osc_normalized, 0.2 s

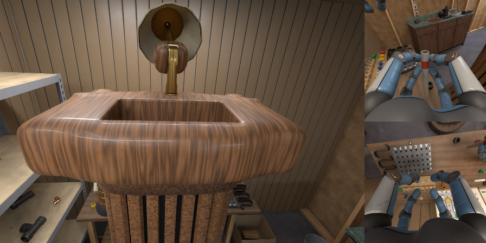R 501 -341 359, 0 0 -100, 77 64 0, 46, tips 0 -33 179, 32 0 179, 0 32 179, -32 0 179. L 417 -89 218, -38 -91 -17, -77 21 60, 30, tips 0 24 179, 25 -1 179, 0 -25 179, -25 1 179. Base. Camera -524 14 1127, 92 -10 -39, -8 -100 5

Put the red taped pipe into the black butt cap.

[0.000, -0.002, -0.001, 0.000, 0.000, 0.000, 0.53, 0.000, 0.000, 0.000, 0.000, 0.000, 0.000, 0.000, 0.000, 0.000, 0.000, 0.000, 0.000, 0.049, -0.167, -0.027, -0.133, 0.198, 0.136, 0.85, 0.000, 0.000, 0.000, 0.000, 0.000, 0.000, 0.000, 0.000, 0.000, 0.000, 0.000, 0.000, 0.000, 0.000, 0.000]
